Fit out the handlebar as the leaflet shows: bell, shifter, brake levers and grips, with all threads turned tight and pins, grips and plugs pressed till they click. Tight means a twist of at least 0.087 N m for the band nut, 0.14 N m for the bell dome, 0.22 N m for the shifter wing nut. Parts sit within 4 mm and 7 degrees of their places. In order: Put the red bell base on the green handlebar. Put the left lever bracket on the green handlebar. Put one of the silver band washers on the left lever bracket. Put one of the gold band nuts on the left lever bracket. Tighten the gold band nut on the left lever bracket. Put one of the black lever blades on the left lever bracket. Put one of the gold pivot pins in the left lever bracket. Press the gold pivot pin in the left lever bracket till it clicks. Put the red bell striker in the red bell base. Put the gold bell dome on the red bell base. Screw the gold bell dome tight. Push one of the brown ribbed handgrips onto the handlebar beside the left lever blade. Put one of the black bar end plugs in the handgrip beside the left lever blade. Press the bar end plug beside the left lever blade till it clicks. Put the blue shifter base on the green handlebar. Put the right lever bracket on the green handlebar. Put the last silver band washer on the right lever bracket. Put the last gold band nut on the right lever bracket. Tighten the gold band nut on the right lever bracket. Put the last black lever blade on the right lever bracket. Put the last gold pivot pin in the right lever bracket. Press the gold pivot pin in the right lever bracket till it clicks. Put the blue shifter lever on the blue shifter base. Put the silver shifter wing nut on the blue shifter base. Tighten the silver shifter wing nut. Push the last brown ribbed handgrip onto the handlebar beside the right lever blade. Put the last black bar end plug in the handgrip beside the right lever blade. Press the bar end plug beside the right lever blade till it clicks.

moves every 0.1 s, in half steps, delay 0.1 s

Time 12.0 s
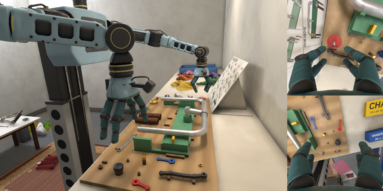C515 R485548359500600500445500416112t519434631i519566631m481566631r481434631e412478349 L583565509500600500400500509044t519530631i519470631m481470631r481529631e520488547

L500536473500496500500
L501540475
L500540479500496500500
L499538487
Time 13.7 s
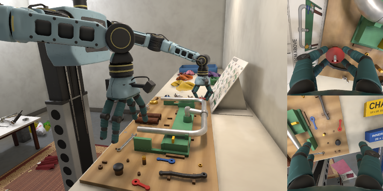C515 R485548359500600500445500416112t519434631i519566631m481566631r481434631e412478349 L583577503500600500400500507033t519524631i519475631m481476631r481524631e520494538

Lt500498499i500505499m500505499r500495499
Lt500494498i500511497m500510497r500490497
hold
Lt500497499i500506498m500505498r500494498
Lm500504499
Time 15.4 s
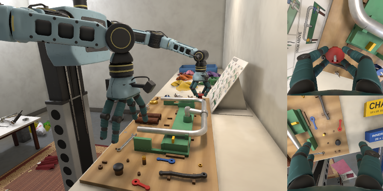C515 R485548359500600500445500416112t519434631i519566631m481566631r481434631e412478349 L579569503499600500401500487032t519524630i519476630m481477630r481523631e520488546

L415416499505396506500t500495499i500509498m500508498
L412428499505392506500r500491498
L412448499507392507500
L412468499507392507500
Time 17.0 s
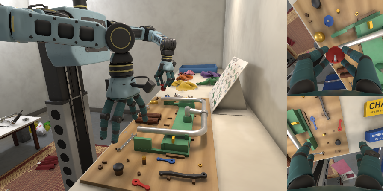C515 R485548359500600500445500416112t519434631i519566631m481566631r481434631e412478349 L526553500487599505575513435031t519524631i519477631m481477630r481523631e510479571

L457576501510446502500
L469564501506464500500
L481542503503478500500
hold
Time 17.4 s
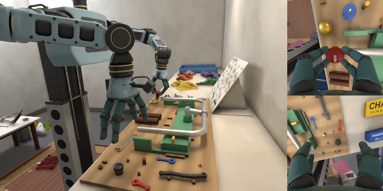C515 R485548359500600500445500416112t519434631i519566631m481566631r481434631e412478349 L518564500484599506592517464031t519524631i519477631m481477630r481523631e511484569

Lt500496499i500507498m500506499r500493498
Lt500497499i500506498m500505499r500495498
Li500506499
hold
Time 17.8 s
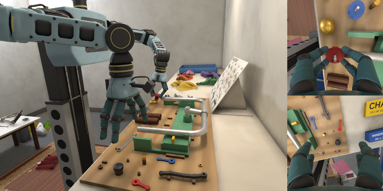C515 R485548359500600500445500416112t519434631i519566631m481566631r481434631e412478349 L517566500484598506593517469031t519524630i519476631m481477631r481523631e511485569

hold
hold
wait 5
L501502501
L504502499
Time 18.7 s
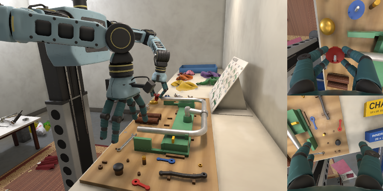C515 R485548359500600500445500416112t519434631i519566631m481566631r481434631e412478349 L517566500484598506593517469031t519524630i519476631m481477631r481523630e511485569

L509502495
L513502494501500501500
L516502494
L516504494
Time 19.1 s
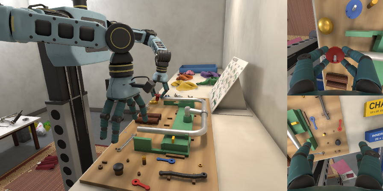C515 R485548359500600500445500416112t519434631i519566631m481566631r481434631e412478349 L518566499483598506593518469031t519524630i519476631m481477631r481523630e511485568

L513504496
L509504498
L506504500499500499500
L504504502499500496500
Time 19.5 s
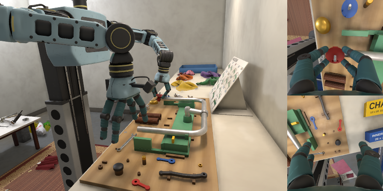C515 R485548359500600500445500416112t519434631i519566631m481566631r481434631e412478349 L520567498483598506593518469031t519524630i519476631m481477631r481523630e512485566

L503504500498500491500
L501502501495500488500
L501502501495500486500
L500502503494500484500e501492499
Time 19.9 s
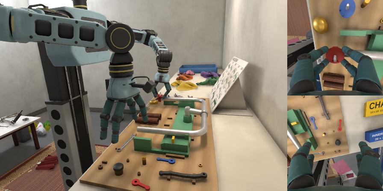C515 R485548359500600500445500416112t519434631i519566631m481566631r481434631e412478349 L521567497487599505594514469031t519524630i519476631m481477631r481523630e512485566

L500502503495500483500
L500502503494500484500
L500502503496500487500
L500502503496500490500
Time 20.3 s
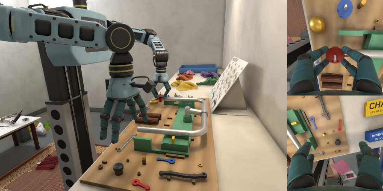C515 R485548359500600500445500416112t519434631i519566631m481566631r481434631e412478349 L521567497496600502595504468031t519524630i519476631m481477631r481523630e511484568

hold
hold
hold
L500500503
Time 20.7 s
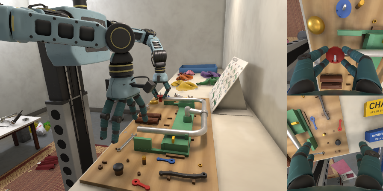C515 R485548359500600500445500416112t519434631i519566631m481566631r481434631e412478349 L522567497499600501595501468031t519524630i519476631m481477631r481523630e510484569

hold
Lt499498500i501507498m501505499r501495499
hold
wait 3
L501502501
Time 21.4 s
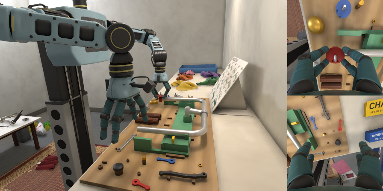C515 R485548359500600500445500416112t519434631i519566631m481566631r481434631e412478349 L522567497499600501595501468032t518525631i519477631m481477631r481523631e510484569

L504502502499500499500
L508502500
L510502499499500496500
L513502496
L513502496
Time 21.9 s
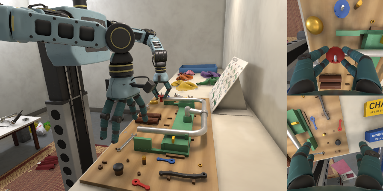C515 R485548359500600500445500416112t519434631i519566631m481566631r481434631e412478349 L523567497500600501595500469032t518525631i519477631m481477631r481523631e511484569

L514500498
L513500499
L511500501
hold
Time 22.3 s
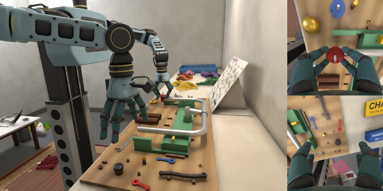C515 R485548359500600500445500416112t519434631i519566631m481566631r481434631e412478349 L525567496501600501595499469032t518524631i519476631m481477631r481523631e511484568

L508502500t500496500i501509498m501508498r501494499
Lt500496499i501511497m501510497r501494498
Li501511497m501510497r501494499
Li501511497m501510497
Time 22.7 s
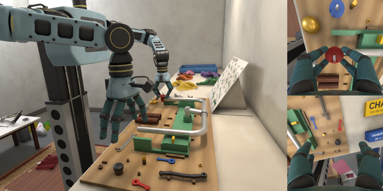C515 R485548359500600500445500416112t519434631i519566631m481566631r481434631e412478349 L525567496501600501595499469031t518522631i519475631m481476631r481521630e511484568

Li501511497m501510497r501494499
hold
Lt500498500i500509498m500508498r500496499
Lt500499500i500503500m500503500r500499500
L503502503t500501500i500499500m500499500r500501500
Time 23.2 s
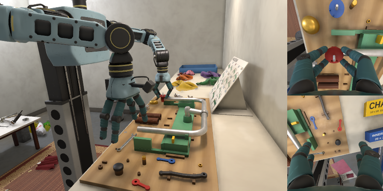C515 R485548359500600500445500416112t519434631i519566631m481566631r481434631e412478349 L525567496501600501595499469032t518522631i519474631m481475631r481521631e511484568

L498502504t500504500i500497500m500497500r500504500
L494502505
L490502507499500501500
L488502508
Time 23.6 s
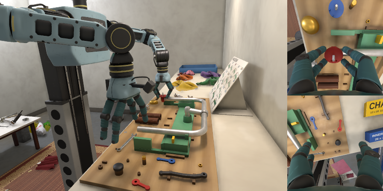C515 R486548359500600500445500416112t519434631i519566631m481566631r481434631e412478349 L525567496501600501595499469038t518525631i519471631m481472631r481524631e511484568

L488500508t500501500i500502500m500501500r500503500
L490500507t500501500
hold
hold
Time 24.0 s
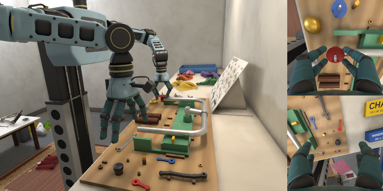C515 R485548359500600500445500416112t519434631i519566631m481566631r481434631e412478349 L524567497501600500595499469038t518527631i519472631m481473631r481527631e511484569

hold
L500502503
hold
hold
Lt500496500i500505500m500505500r500495500
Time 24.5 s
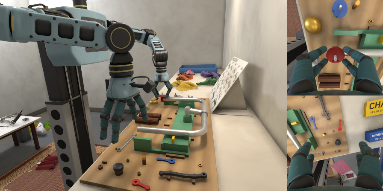C515 R485548359500600500445500416112t519434631i519566631m481566631r481434631e412478349 L524567497500600500595500469038t518527631i519473631m481473631r481527631e510484569

hold
Lt500496500i500505500m500505500
Lt501500500i500502500m500501500r500499500
Lt500497499i500507498m500506498r500494498
Lt500494498i500511496m500510497r500490497
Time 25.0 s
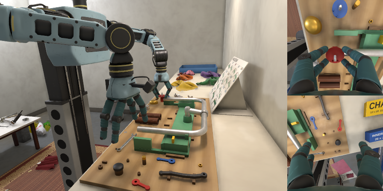C515 R485548359500600500445500416112t519434631i519566631m481566631r481434631e412478349 L524567497500600500595500469033t519524631i519476632m481476631r481524631e510484569

Li500510497
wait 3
L499502501499502499500
L501502501
L506502500
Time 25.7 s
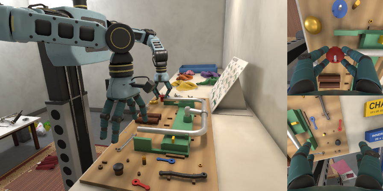C515 R485548359500600500445500416112t519434631i519566631m481566631r481434631e412478349 L524567497501600500595499468030t519523630i519477631m481477631r481523631e510484569

L510500499499500499500
L511500498
L510500499
L508502500
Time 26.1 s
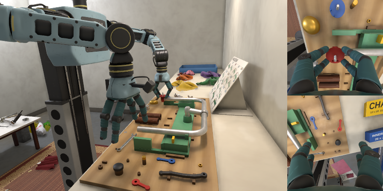C515 R485548359500600500445500416112t519434631i519566631m481566631r481434631e412478349 L525567496501600500595499468030t519523630i519477631m481477631r481523631e511484569

L508502500
hold
hold
hold
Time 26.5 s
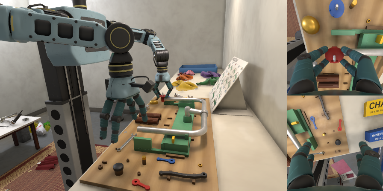C515 R485548359500600500445500416112t519434631i519566631m481566631r481434631e412478349 L525567496501600500595499468030t519522630i519475631m481476631r481522630e511484568

L504502502t500499500i500506499m500505499r500497499
L501502501t500501500i500501500m500501500r500501500
L500502503t500502500i500498500m500498500r500503500
L496502504500500500500t500503500i500498500m500498500r500503500
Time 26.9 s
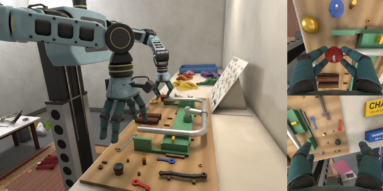C515 R485548359500600500445500416112t519434631i519566631m481566631r481434631e412478349 L525567496501600500595499468032t519522630i519474631m481474631r481522630e511484568

L491502505
L487502506
L487502506501500501500t500501500m500501500r500502500
L490502507
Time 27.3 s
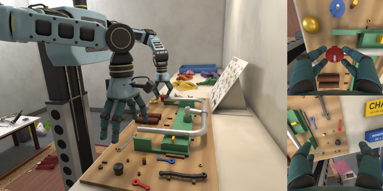C515 R485548359500600500445500416112t519434631i519566631m481566631r481434631e412478349 L524567496501600500595499468036t519525630i519472631m481472631r481525630e511484569

hold
hold
Lt500501500
L500502503
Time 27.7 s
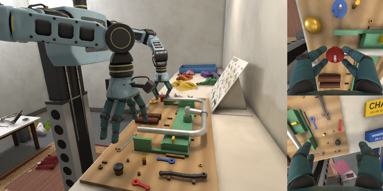C515 R485548359500600500445500416112t519434631i519566631m481566631r481434631e412478349 L524567497500600500595500468038t519526630i519472631m481473631r481526630e511484569

hold
Lt500501501m500499500
Lr500501501
hold
Lt500501500
Lr500501500
Lt500495500i500506500m500505500r500495500
Lt500495500
Lt500495500i500506500m500505500r500495500
Lt500499500i500502500m500501500r500499500
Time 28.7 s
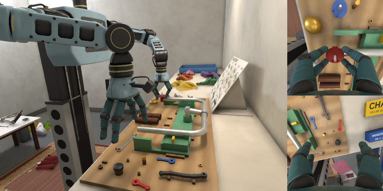C515 R485548359500600500445500416112t519434631i519566631m481566631r481434631e412478349 L524567497500600500595500468032t519524631i519476632m481476631r481524631e511484569

Lt500497499i500507498m500506498r500494498
Lt500494498i500512496m500511497r500489497
hold
Li500510497
hold
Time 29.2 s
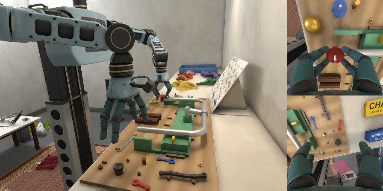C515 R485548359500600500445500416112t519434631i519566631m481566631r481434631e412478349 L524567497500600500595500468030t519523631i519477631m481477631r481523631e511484569

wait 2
L500500503499500499500
L501500501
L506500500
L510502499499500499500
L511502498
L510502499
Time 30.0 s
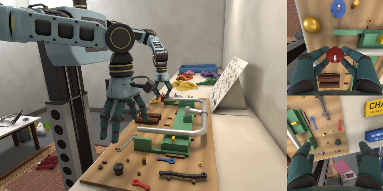C515 R485548359500600500445500416112t519434631i519566631m481566631r481434631e412478349 L524567496501600500595499468030t519523631i519477631m481477631r481523631e511484569

L507502499
hold
hold
hold
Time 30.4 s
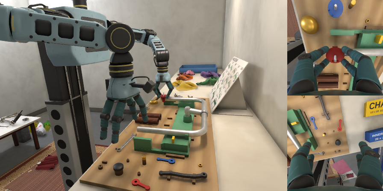C515 R485548359500600500445500416112t519434631i519566631m481566631r481434631e412478349 L526567496501600500595499468030t519523631i519477631m481477631r481523631e511485568

L504500502
L511500501
L523500495
L533502492499500499500
L539502489
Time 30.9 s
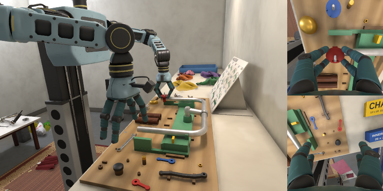C515 R485548359500600500445500416112t519434631i519566631m481566631r481434631e412478349 L527567495501600500595499468030t519523631i519477631m481477631r481523631e511485568

L544502486
L547500487500500497500
L547500487
L547500487e522494461
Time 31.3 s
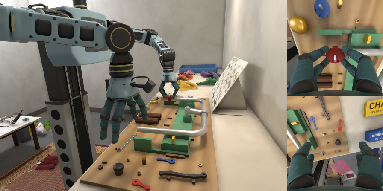C515 R485548359500600500445500416112t519434631i519566631m481566631r481434631e412478349 L534567493502600499595498468030t519523631i519477631m481477631r481523631e513485564

L547502487
L543500488499500499500
L539500489
L533500492
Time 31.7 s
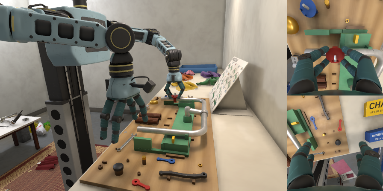C515 R485548359500600500445500416112t519434631i519566631m481566631r481434631e412478349 L542567491502600500595498468030t519523631i519477631m481477631r481523631e516485560

L527502494
L520502495
L514502498
hold
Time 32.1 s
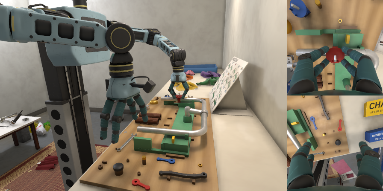C515 R485548359500600500445500416112t519434631i519566631m481566631r481434631e412478349 L547567489503600499595497468030t519523631i519477631m481477631r481523631e517485557

hold
hold
hold
L503500500
L510500499
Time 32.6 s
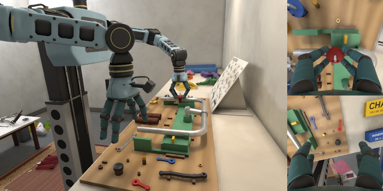C515 R485548359500600500445500416112t519434631i519566631m481566631r481434631e412478349 L548567489503600499595497468030t519523631i519477631m481477631r481523631e517485557

L520502495
L529502493
L537502490
L540500488
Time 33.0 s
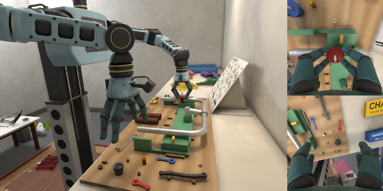C515 R485548359500600500445500416112t519434631i519566631m481566631r481434631e412478349 L551567488503600499595497468030t519523631i519477631m481477631r481523631e518485555

L540500488
L537502488500500500500
L532502490500500503500
L524502494
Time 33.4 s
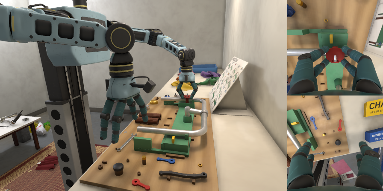C515 R485548359500600500445500416112t519434631i519566631m481566631r481434631e412478349 L558567485502600499595498468030t519523631i519477631m481477631r481523631e519486550

L519502497500500503500
L513502499
L508502500501500501500
hold
